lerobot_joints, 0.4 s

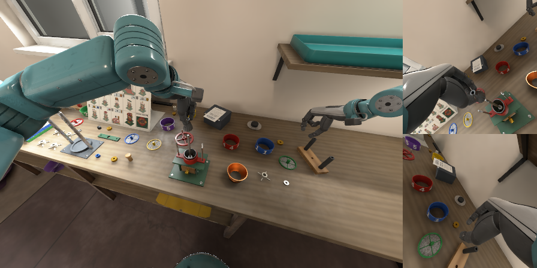R joints 93 77 -85 97 86 -52 8, 542 -413 163, 0 4 -100, 97 23 1, 12, tips 16 28 124, 15 66 126, 7 43 74. L joints 101 27 -72 116 64 -94 68, 482 44 274, 1 0 -100, -96 27 -1, 8, tips 15 -35 124, 24 -59 125, 7 -58 125. Torso joints 267. Base. Head 0 45. Camera 166 0 524, 71 0 -71, 0 -100 0
{"right_j1.pos": 93.3, "right_j2.pos": 77.1, "right_j3.pos": -84.5, "right_j4.pos": 97.0, "right_j5.pos": 86.1, "right_j6.pos": -52.4, "right_j7.pos": 8.2, "right_grip.pos": 12, "right_thumb_x.pos": 15.7, "right_thumb_y.pos": 27.6, "right_thumb_z.pos": 124.4, "right_index_x.pos": 15.1, "right_index_y.pos": 65.9, "right_index_z.pos": 125.6, "right_middle_x.pos": 6.7, "right_middle_y.pos": 43.1, "right_middle_z.pos": 73.9, "left_j1.pos": 101.2, "left_j2.pos": 26.9, "left_j3.pos": -71.6, "left_j4.pos": 115.8, "left_j5.pos": 64.2, "left_j6.pos": -94.3, "left_j7.pos": 68.2, "left_grip.pos": 9, "left_thumb_x.pos": 15.0, "left_thumb_y.pos": -35.2, "left_thumb_z.pos": 124.2, "left_index_x.pos": 23.6, "left_index_y.pos": -58.7, "left_index_z.pos": 125.1, "left_middle_x.pos": 6.6, "left_middle_y.pos": -58.0, "left_middle_z.pos": 124.8, "t1.pos": 266.7, "forward.pos": 0.0, "left.pos": 0.0, "turn_left.pos": 0.0, "pan.pos": 0.0, "tilt.pos": 45.0}

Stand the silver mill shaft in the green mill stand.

{"right_j1.pos": 92.4, "right_j2.pos": 77.3, "right_j3.pos": -84.2, "right_j4.pos": 89.0, "right_j5.pos": 90.9, "right_j6.pos": -51.8, "right_j7.pos": -4.2, "right_grip.pos": 12, "right_thumb_x.pos": 15.7, "right_thumb_y.pos": 26.9, "right_thumb_z.pos": 124.9, "right_index_x.pos": 15.1, "right_index_y.pos": 65.5, "right_index_z.pos": 125.6, "right_middle_x.pos": 6.6, "right_middle_y.pos": 43.2, "right_middle_z.pos": 74.1, "left_j1.pos": 101.3, "left_j2.pos": 26.9, "left_j3.pos": -71.5, "left_j4.pos": 115.8, "left_j5.pos": 64.3, "left_j6.pos": -94.4, "left_j7.pos": 68.2, "left_grip.pos": 0, "left_thumb_x.pos": 16.0, "left_thumb_y.pos": -42.9, "left_thumb_z.pos": 121.7, "left_index_x.pos": 22.7, "left_index_y.pos": -54.0, "left_index_z.pos": 123.8, "left_middle_x.pos": 6.5, "left_middle_y.pos": -55.3, "left_middle_z.pos": 123.6, "t1.pos": 266.1, "forward.pos": 0.0, "left.pos": -0.1, "turn_left.pos": 0.0, "pan.pos": 0.1, "tilt.pos": 45.0}
